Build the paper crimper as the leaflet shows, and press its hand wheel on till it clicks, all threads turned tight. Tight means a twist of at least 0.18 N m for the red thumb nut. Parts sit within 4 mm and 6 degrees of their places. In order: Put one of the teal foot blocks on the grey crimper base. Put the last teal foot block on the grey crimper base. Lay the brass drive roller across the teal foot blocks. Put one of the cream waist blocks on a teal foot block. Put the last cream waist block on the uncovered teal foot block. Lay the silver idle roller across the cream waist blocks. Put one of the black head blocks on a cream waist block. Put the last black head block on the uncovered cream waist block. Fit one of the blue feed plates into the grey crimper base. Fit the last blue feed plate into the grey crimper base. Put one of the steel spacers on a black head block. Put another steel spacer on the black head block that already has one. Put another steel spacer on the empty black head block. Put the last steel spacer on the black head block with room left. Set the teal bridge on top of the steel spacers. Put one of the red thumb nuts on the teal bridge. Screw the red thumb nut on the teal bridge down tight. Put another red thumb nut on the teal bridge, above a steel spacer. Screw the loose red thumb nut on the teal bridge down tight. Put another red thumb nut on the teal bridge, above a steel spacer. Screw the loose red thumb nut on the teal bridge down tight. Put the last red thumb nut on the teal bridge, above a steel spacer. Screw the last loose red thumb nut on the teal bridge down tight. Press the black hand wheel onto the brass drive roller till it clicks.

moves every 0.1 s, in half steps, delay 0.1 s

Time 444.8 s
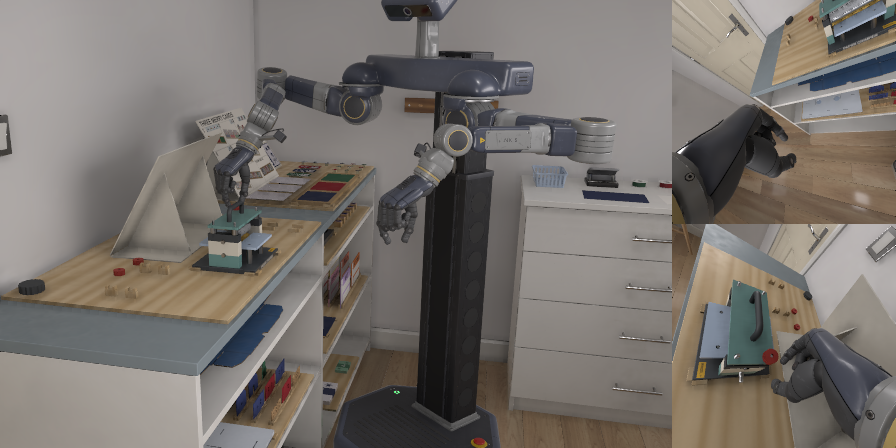C516 R435606686500600500431500428015t515525625i515568626m506544574r490541566l479539559e452539783 L534605603500600500596500529012t515472624i515434626m506456574r490460566l478461559e637554616

hold
R481498479
R466498458
R492500461e483502459
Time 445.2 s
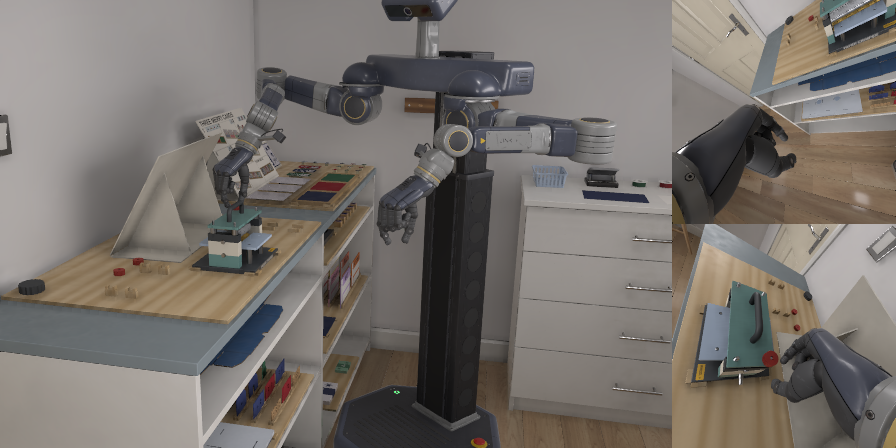C516 R434606684500600500431500428015t515525625i515568625m506544574r490541566l479539559e451539781 L534605603500600500596500529012t515472624i515434625m506456574r490460566l478461559e637554616

R528500470e489498470
R541498471e489496466
R542496468t507499500i499502500
R534496489t514501500i500502500
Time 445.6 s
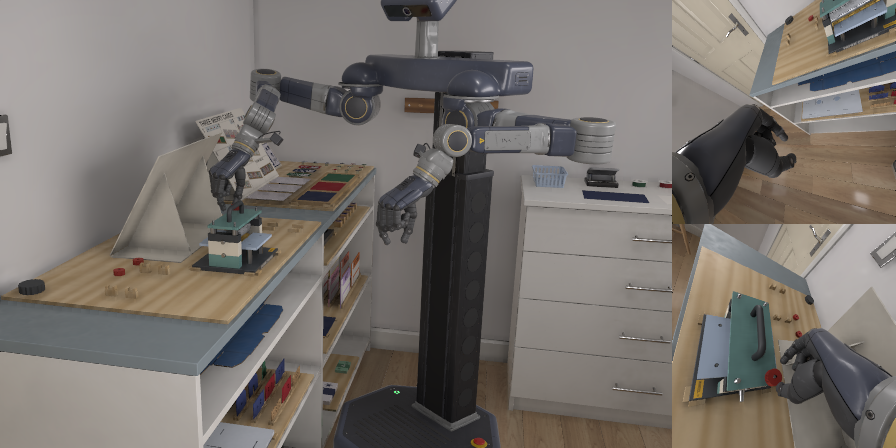C516 R434607677500600501430500428018t504523624i515568625m506544574r490541566l479539559e448539773 L533605603501600500596500529012t515472624i515434626m506456574r490460566l478461559e637554616

R517496514t516506500i500501500
R498500526t505503500
R488500523500494500500t499501500
R490500516500470500500t497500500
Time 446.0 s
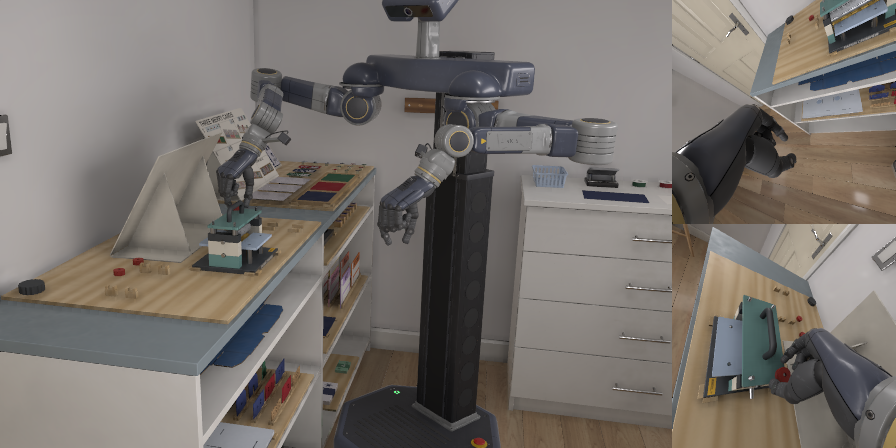C516 R439606677500600500431500428018t518524624i515570625m506544574r490541566l479539559e448540775 L534605602500600500596500530012t515472624i515434625m506456574r490460566l478461559e637554616

R498500507500444500500t497500500e512490526
R501498502500434500500
R501498502500434500500
R502498499497442499500
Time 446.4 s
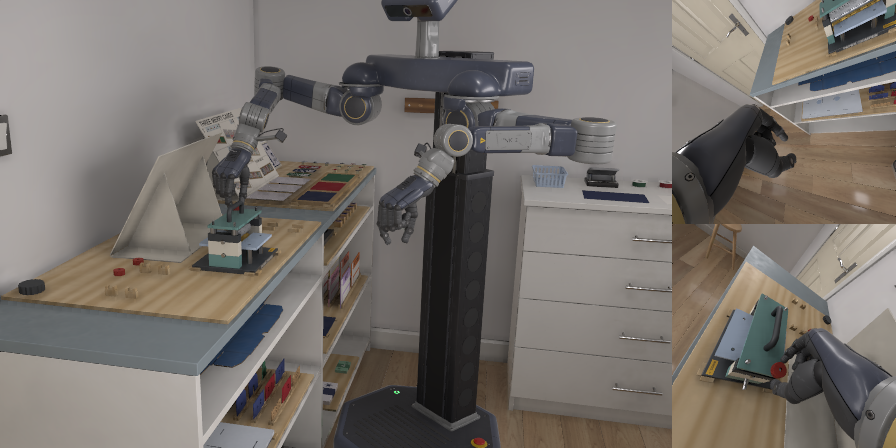C516 R437607680500600501454501411017t516524624i515570625m506544574r490541566l479539559e451539780 L534605603500600500596500529012t515472624i515434626m506456574r490460566l478461559e637554616

R501500502498468501500
hold
hold
hold
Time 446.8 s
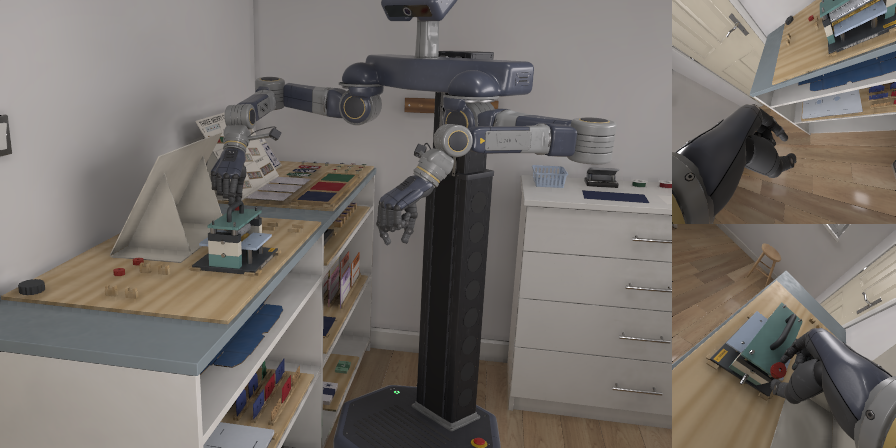C516 R437607679500600500485500401018t515524624i515570625m506544574r490541566l479539559e451546782 L534605603501600500596500529012t515472624i515434626m506456574r490460566l478461559e637554616

R503498501
hold
R503498501i500499500
R504498499t500502500i500498500
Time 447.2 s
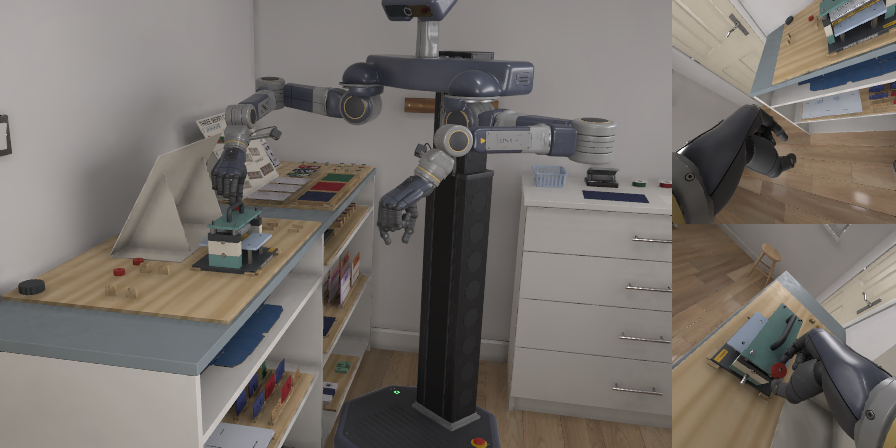C516 R437606679500600500485500401018t515524624i515570625m506544574r490541566l479539559e451546782 L534605603500600500596500529012t515472624i515434626m506456574r490460566l478461559e637554616

Rt500511500i501489500
Rt500512500i501488500
Rt500503499i500496499
Rt501512496i502488495m500500498r500500499l500500499
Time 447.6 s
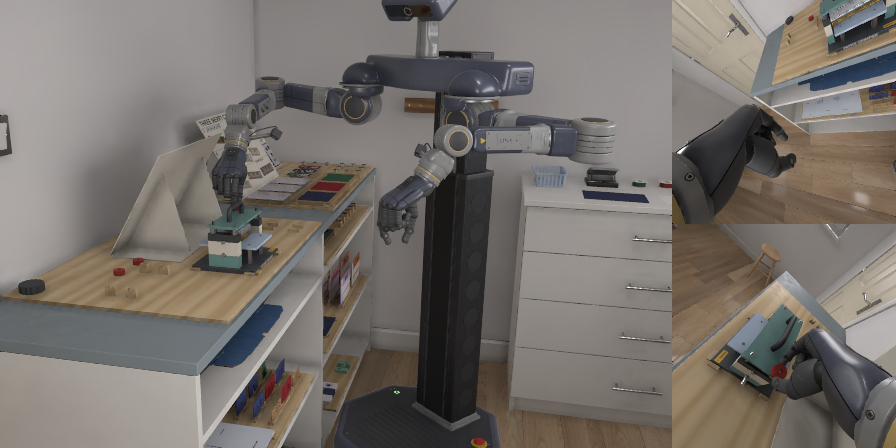C516 R437606679500600500485500401010t515528625i515565627m506544574r490541566l479539559e451545782 L534605603500600500596500529012t515472624i515434625m506456574r490460566l478461559e637554616

Rt502523491i503477490m500500497r500500497l500500497
Rt503530488i505471487
R503498503500512500500m500500497r500500497e501478496
R503498501500528500500t503530488i506471488m500500497r500500497l501501498
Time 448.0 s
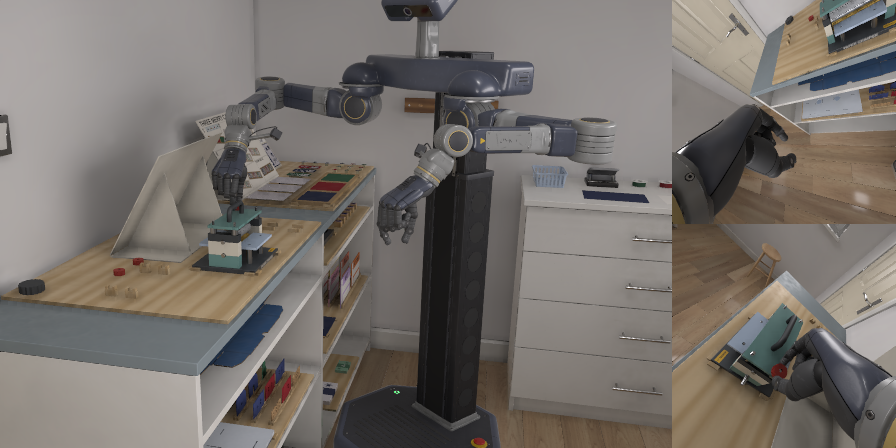C516 R437606679500600500485500401009t516530624i515564625m506544572r490541563l479539557e451545782 L534605603501600500596500529012t515472624i515434626m506456574r490460566l478461559e637554616

R503498501500536500500t503529488m500500497l501501498
R501498502500538500500m500500497r500500497l501501498
R499498503500538500500t506530488m500500497l500500498e497492490
R499498503500540500500m500500497r500501497l500500498e493512492
